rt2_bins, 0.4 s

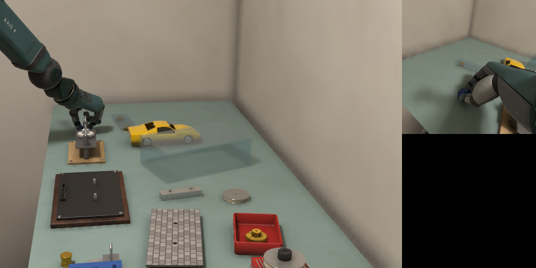R 609 -296 18, 45 22 -86, 41 -91 -2, 7, tips 15 31 125, 15 61 126, 6 44 68. Base. Camera -869 -650 512, 95 3 -32, 4 -100 3

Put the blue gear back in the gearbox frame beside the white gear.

0 124 126 151 128 128 127 255 128 128 128 128 128 128 128 128 125 128 128 128
